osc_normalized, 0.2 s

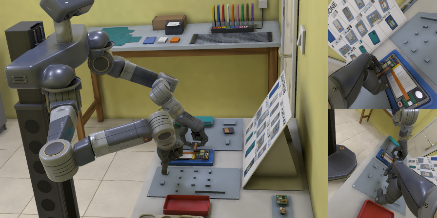R 415 -256 88, 0 0 -100, -2 100 0, 28, tips 16 17 107, 16 77 108, 6 44 74, -10 40 66, -21 39 59. L 476 -3 30, 3 0 -100, -100 7 -3, 10, tips 17 -29 106, 18 -63 108, 7 -43 70, -10 -41 62, -22 -40 56. Base. Camera 700 -1602 895, -19 90 -40, 98 17 -8

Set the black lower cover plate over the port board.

[0.000, 0.000, 0.000, 0.000, 0.000, 0.000, 0.41, 0.000, 0.000, 0.000, 0.000, 0.000, 0.000, 0.000, 0.000, 0.000, 0.000, 0.000, 0.000, 0.000, 0.000, 0.000, -0.266, -0.089, -0.013, -0.004, 0.009, 0.037, 0.83, 0.000, 0.000, 0.000, 0.000, 0.000, 0.000, 0.000, 0.000, 0.000, 0.000, 0.000, 0.000, 0.000, 0.000, 0.000, 0.000, 0.000, 0.000]
